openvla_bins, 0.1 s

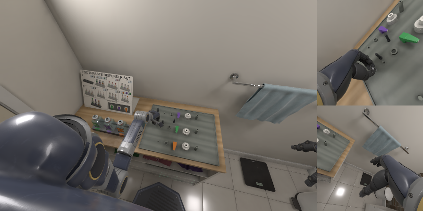R 490 198 401, 0 64 77, 36 -72 60, 96, tips 15 -12 123, 21 106 124, 4 106 125, -13 107 122, -28 104 102. L -23 122 848, 0 64 77, -47 68 -56, 4, tips 15 -37 125, 24 -57 126, 6 -56 125, -9 -40 63, -21 -39 57. Base. Head 26 50. Camera 770, 0 -64 -77

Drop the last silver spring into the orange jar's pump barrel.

128 128 128 128 128 128 255 128 128 128 128 128 128 128 128 128 128 128 128 128 128 128 128 128 128 128 128 128 0 128 128 128 128 128 128 128 128 128 128 128 128 128 128 128 128 128 128 128 128
